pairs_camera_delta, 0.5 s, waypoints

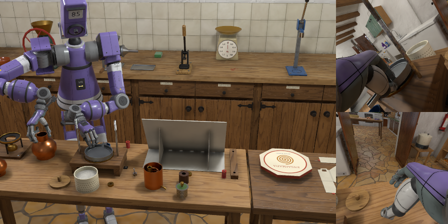R -627 127 1948, 34 93 12, -65 32 -69, 63, tips 15 8 125, 23 86 126, 7 86 126, -10 40 66. L -404 178 2049, 33 94 4, -53 14 84, 0, tips 15 -39 122, 20 -53 125, 5 -53 125, -13 -56 121. Base. Camera 1959, -2 -90 -43

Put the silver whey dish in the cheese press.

R: position x=+0 y=+0 z=+0 grip=+1 thumb thumb_x=+0 thumb_y=+0 thumb_z=+0 index index_x=+0 index_y=+0 index_z=+0 middle middle_x=+0 middle_y=+0 middle_z=+0 ring ring_x=+0 ring_y=+0 ring_z=-1 | L: position x=-3 y=-1 z=+2 rotation rx=-0.3 ry=+0.1 rz=-0.2 thumb thumb_x=+2 thumb_y=-28 thumb_z=-14 index index_x=-1 index_y=+20 index_z=-10 middle middle_x=+0 middle_y=+10 middle_z=-6 ring ring_x=+1 ring_y=+5 ring_z=-2 | base forward=+0 left=+0 turn_left=+0.0
